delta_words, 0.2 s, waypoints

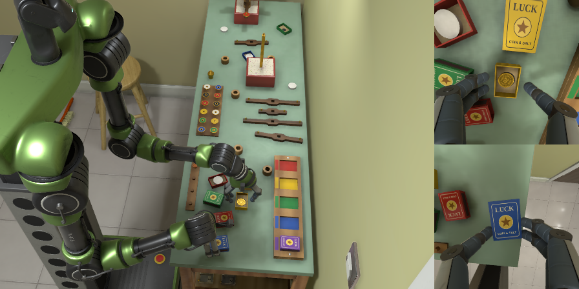R -17 1422 755, 17 99 2, 10 0 -99, 43, tips 0 -30 145, 12 30 146, -12 30 146. L 85 1467 956, 0 100 0, 100 0 -9, 58, tips 0 38 146, 12 -37 147, -12 -37 147. Base. Camera 2259, 0 77 63, 100 0 0

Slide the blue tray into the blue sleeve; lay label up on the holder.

R right 0 close 15t500509498i500492499m500492499 L down 13 tipaway 0 close 9t500495500i500505500m500505500 B500500500
